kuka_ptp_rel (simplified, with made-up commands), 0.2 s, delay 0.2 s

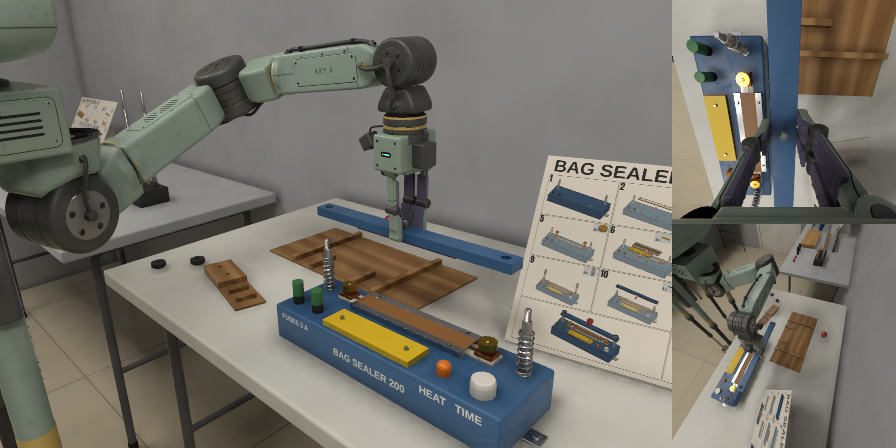R joints -17 111 82 98 -112 -95 7, 628 -288 175, 0 0 -100, 100 -1 0, 30. Torso joints 605. Base. Camera 17 -796 462, 64 69 -33, 73 -69 -4

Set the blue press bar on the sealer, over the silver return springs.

PTP_REL {A1 4.19, A2 -0.90, A3 -1.21, A4 -0.12, A5 0.58, A6 -1.13, A7 -5.15}
GRIP(21.9)
